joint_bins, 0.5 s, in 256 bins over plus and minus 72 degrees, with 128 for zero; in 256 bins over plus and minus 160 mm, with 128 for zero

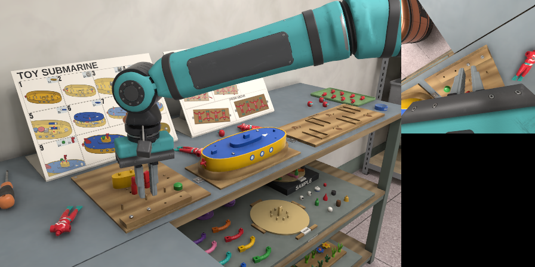R joints -22 11 96 0 73 56, 708 256 62, 0 0 -100, 57 82 0, 15. Base. Camera 255 755 460, 50 -78 -38, -84 -54 -1

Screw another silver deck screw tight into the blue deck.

128 129 132 128 122 128 44 128 128 128
